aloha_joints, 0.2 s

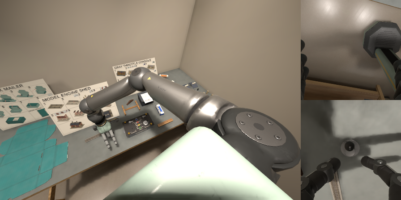R joints 84 0 -114 73 -66 0 -10, 524 30 57, 1 -1 -100, -99 10 -1, 30, tips 0 -25 145, 23 102 129, 0 23 146, -23 103 129. L joints 12 146 -25 128 -48 37 -146, 317 484 383, 0 0 -100, 0 -100 0, 126, tips 0 76 145, 23 -74 147, 0 -74 147, -23 -74 147. Torso joints 867. Base. Head -34 49. Camera 119 -42 741, 54 -37 -75, -57 -82 0
[0.217, 2.541, -0.444, 2.242, -0.835, 0.649, -2.554, 1.00, 0.000, 0.076, 0.145, 0.023, -0.074, 0.147, 0.000, -0.074, 0.147, -0.023, -0.074, 0.147, 1.467, 0.000, -1.982, 1.267, -1.148, 0.005, -0.173, 0.24, 0.000, -0.025, 0.145, 0.023, 0.102, 0.129, 0.000, 0.023, 0.146, -0.023, 0.103, 0.129, 0.867, 0.000, 0.000, 0.000, -0.602, 0.851]

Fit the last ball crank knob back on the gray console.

[0.217, 2.541, -0.443, 2.242, -0.835, 0.649, -2.553, 1.00, 0.000, 0.076, 0.145, 0.023, -0.074, 0.147, 0.000, -0.074, 0.147, -0.023, -0.074, 0.147, 1.432, -0.016, -2.005, 1.219, -1.120, 0.000, -0.205, 0.24, 0.000, -0.025, 0.145, 0.023, 0.103, 0.130, 0.000, 0.023, 0.146, -0.023, 0.102, 0.129, 0.867, 0.000, 0.000, 0.000, -0.602, 0.851]
